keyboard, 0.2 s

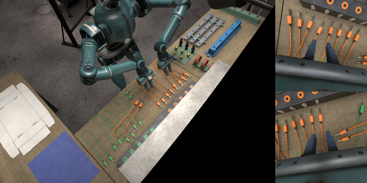R -8 989 596, 28 92 -27, -69 0 -73, 28. L 124 997 719, 28 92 -26, -67 0 -74, 28. Base. Camera 1134, -8 86 50, 100 9 0

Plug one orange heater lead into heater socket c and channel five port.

R> d13 f36 s14 k3 l3 L> a9 f39 s22 k2 q1 l2
